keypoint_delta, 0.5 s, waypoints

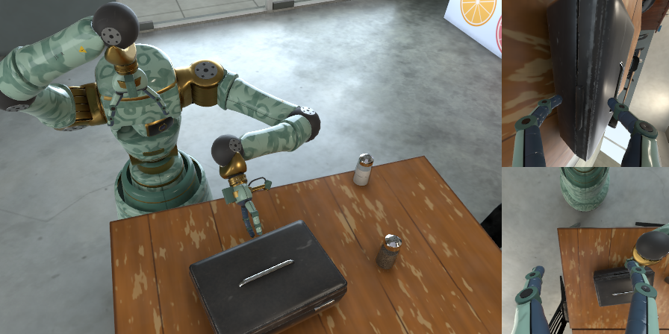R -203 474 587, 0 100 0, 95 0 32, 83, tips 0 -50 96, 0 49 97. L 6 684 484, 32 55 -77, 23 -84 -50, 48, tips 0 29 97, 0 -29 97. Camera 1509, 0 72 70, 100 0 0

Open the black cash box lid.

R500500500 L511492480497496495496504499t500500499i500500500
